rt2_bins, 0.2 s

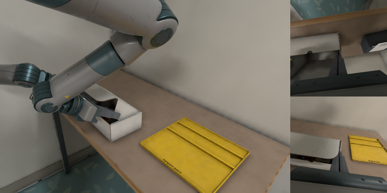R 530 -170 108, 78 -29 -56, -35 -94 0, 2. L 604 26 106, 78 -29 -56, 35 94 0, 2. Base. Camera 33 -536 502, 80 40 -46, 46 -89 4

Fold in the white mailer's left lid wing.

0 128 128 128 128 128 128 255 128 128 128 128 128 128 229 128 128 128
